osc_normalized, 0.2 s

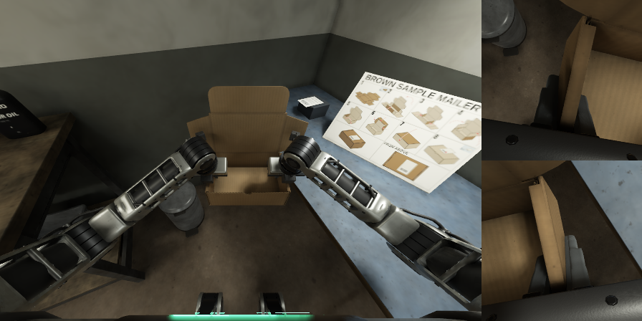R 450 -135 67, 39 0 -92, 1 -100 0, 9. L 450 95 65, 39 0 -92, 0 -100 0, 9. Base. Head 0 49. Camera 118 0 518, 66 0 -75, 0 -100 0

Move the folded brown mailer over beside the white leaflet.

[-0.002, -0.008, 0.005, 0.000, 0.000, 0.000, 1.00, 0.000, 0.000, 0.000, 0.000, 0.000, 0.000, 1.00, 0.000, 0.000, 0.021, 0.000, 0.000]
